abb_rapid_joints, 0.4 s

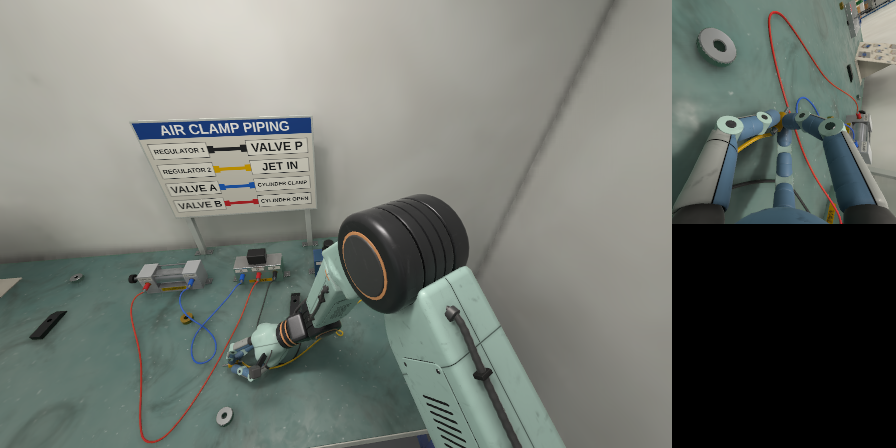R joints -25 37 115 -81 -48 83, 369 402 892, -2 84 -54, 86 29 42, 7, tips 0 -14 146, 6 3 143, -12 7 147. Torso joints 260. Base. Head -7 38. Camera 59 199 1522, 79 -10 -61, -13 -99 0
MoveAbsJ [-24.9,37.4,114.8,-81.4,-48.1,83.2], vmax, fine, tool0;
g_MoveTo 7.0;
Set_thumb [0.0,-14.0,145.9];
Set_index [5.8,3.1,142.5];
Set_middle [-11.8,7.4,146.7];
Set_torso [259.8];
Set_base [0.0,0.0,0.0];
Set_head [-7.4,37.5];

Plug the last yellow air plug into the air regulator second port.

MoveAbsJ [-25.0,35.8,115.0,-82.6,-47.9,85.0], vmax, fine, tool0;
g_MoveTo 0.0;
Set_thumb [0.0,-8.1,143.2];
Set_index [5.5,3.4,142.1];
Set_middle [-6.5,-1.0,143.0];
Set_base [0.2,0.0,0.0];
